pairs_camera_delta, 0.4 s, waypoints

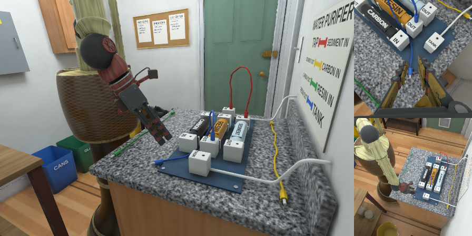R -49 49 556, 49 74 46, 34 32 -88, 28. Base. Camera 357, -6 -93 -36

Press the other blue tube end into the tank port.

position x=-6 y=+50 z=+28 rotation rx=-6.3 ry=-2.7 rz=+20.8 | base forward=+0 left=+0 turn_left=+0.0
